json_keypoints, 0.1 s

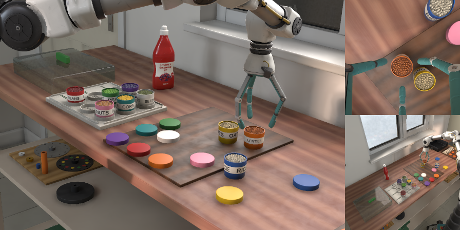R 334 -741 1016, 0 0 -100, 31 95 0, 81, tips 0 -47 199, 41 23 200, -41 23 199. Base. Camera -1113 -612 1603, 93 7 -37, 8 -100 2
{"arm": {"points": [334.2, -741.2, 1136.3, 318.6, -789.4, 1016.3, 349.7, -692.9, 1016.4], "thumb": [0.0, -47.1, 199.0], "index": [40.8, 23.3, 199.6], "middle": [-40.9, 23.4, 199.3]}, "base": [0.0, 0.0, 0.000]}

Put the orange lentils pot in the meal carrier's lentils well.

{"arm": {"points": [333.9, -741.9, 1124.6, 318.7, -788.7, 1004.7, 348.7, -695.5, 1004.5], "thumb": [0.0, -44.1, 199.0], "index": [37.8, 22.3, 199.6], "middle": [-38.9, 22.4, 199.3]}, "base": [0.0, 0.2, 0.000]}
